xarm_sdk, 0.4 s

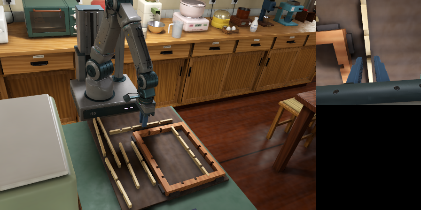R 420 109 846, 0 -1 -100, -100 -1 0, 22. Base. Camera 1312 -317 1627, -72 40 -56, 41 91 12
arm.set_servo_cartesian([420.1, 109.4, 845.6, 180.0, -0.3, -89.3])
arm.set_gripper_position(170)
base.move(0.0, 0.0, 0.0)

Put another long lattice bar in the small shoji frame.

arm.set_servo_cartesian([419.4, 109.3, 827.8, 180.3, 0.1, -89.3])
arm.set_gripper_position(0)
